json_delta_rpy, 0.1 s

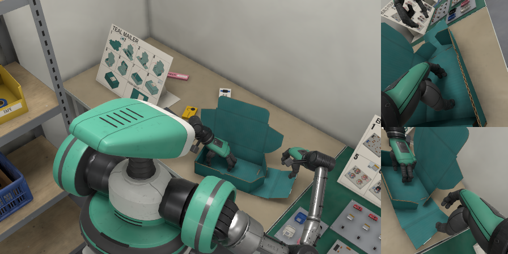R 507 -321 120, 2 17 -99, 82 56 11, 45, tips 15 17 125, 23 77 125, 7 77 125, -10 40 66, -21 39 60. L 490 -58 17, 1 0 -100, -22 98 0, 66, tips 15 -7 124, 24 -86 125, 6 -89 125, -10 -41 65, -21 -39 59. Base. Camera -517 -415 1269, 64 31 -70, 44 -90 0

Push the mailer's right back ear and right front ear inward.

{"right": {"position": {"x": -1.1, "y": 8.1, "z": -1.4}, "rotation": {"roll": -1.7, "pitch": 0.5, "yaw": -3.7}, "grip": 0.46}, "left": {"grip": 0.71}}
